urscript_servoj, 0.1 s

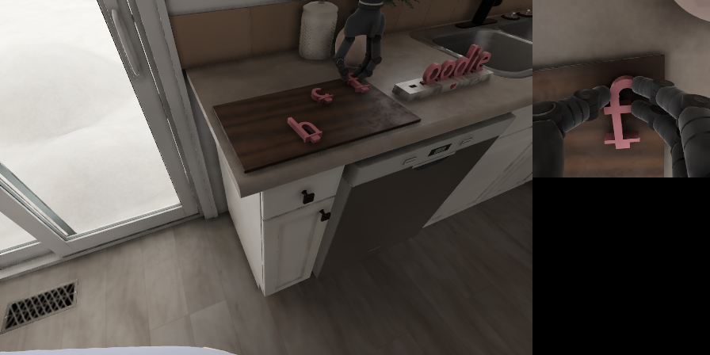R joints 124 -5 -140 63 -55 52 -144, 950 70 39, 1 0 -100, 56 -83 0, 22, tips 0 -23 176, 15 21 178, -15 23 178. Torso joints 498. Base. Head 22 47. Camera 132 29 403, 63 26 -73, 37 -93 0
servoj([2.1652, -0.0925, -2.4425, 1.1029, -0.9514, 0.9147, -2.5086])
rq_move(218)
set_thumb([0.000, -0.023, 0.176])
set_index([0.015, 0.021, 0.178])
set_middle([-0.015, 0.023, 0.178])
set_torso([0.498])
set_base([0.000, 0.000, 0.0000])
set_head([0.3831, 0.8195])

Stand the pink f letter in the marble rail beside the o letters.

servoj([2.2082, -0.0479, -2.4085, 1.1411, -0.9370, 0.8870, -2.4958])
rq_move(243)
set_thumb([0.000, -0.014, 0.174])
set_index([0.015, 0.013, 0.176])
set_middle([-0.015, 0.016, 0.176])
set_base([0.000, 0.000, 0.0003])
